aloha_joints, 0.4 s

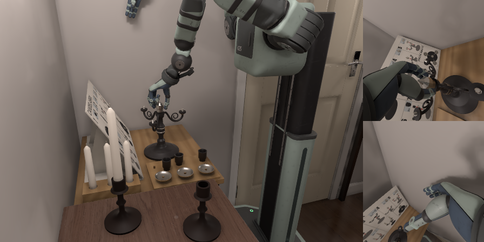R joints 170 -1 14 95 38 -50 67, 517 -206 539, 32 34 -89, 20 -94 -28, 81, tips 13 -10 103, 18 89 104, 3 90 105, -11 90 102. L joints 120 1 47 116 29 25 -19, 432 -43 199, 0 -1 -100, -82 58 0, 31, tips 13 -17 105, 20 -61 106, 5 -62 105, -8 -34 55. Torso joints 805. Base. Camera 515 884 515, -16 -91 -38, -98 18 -1
[2.090, 0.018, 0.812, 2.027, 0.501, 0.433, -0.328, 0.39, 0.013, -0.017, 0.105, 0.020, -0.061, 0.106, 0.005, -0.062, 0.105, -0.008, -0.034, 0.055, 2.973, -0.024, 0.244, 1.660, 0.663, -0.876, 1.177, 1.00, 0.013, -0.010, 0.103, 0.018, 0.089, 0.104, 0.003, 0.090, 0.105, -0.011, 0.090, 0.102, 0.805, 0.000, 0.000, 0.000]

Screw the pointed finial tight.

[2.098, -0.168, 0.904, 1.978, 0.886, 0.401, 0.313, 0.12, 0.013, -0.026, 0.104, 0.020, -0.053, 0.105, 0.005, -0.057, 0.104, -0.008, -0.034, 0.055, 2.972, -0.027, 0.245, 1.657, 0.664, -0.879, 1.177, 1.00, 0.013, -0.010, 0.103, 0.018, 0.089, 0.104, 0.003, 0.090, 0.105, -0.011, 0.090, 0.102, 0.805, 0.000, 0.000, 0.000]
